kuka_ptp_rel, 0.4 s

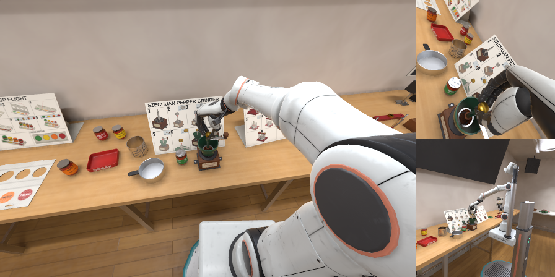R joints -5 -6 122 24 48 -77, 524 145 1026, 0 0 -100, 69 72 -1, 18, tips 20 47 175, 34 87 177, 9 87 177, -15 61 79, -31 59 72. Torso joints 487. Base. Head -1 48. Camera 20 155 1551, 67 -1 -74, -2 -100 0

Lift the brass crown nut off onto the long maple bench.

PTP_REL {A1 -0.11, A2 -0.21, A3 -0.35, A4 -0.56, A5 0.46, A6 0.50}
GRIP(2.9)
SET_thumb({thumb_x 0.7, thumb_y -1.1, thumb_z 0.4})
SET_index({index_x 0.4, index_y -1.6, index_z -0.6})
SET_middle({middle_x 0.1, middle_y -1.9, middle_z -0.3})
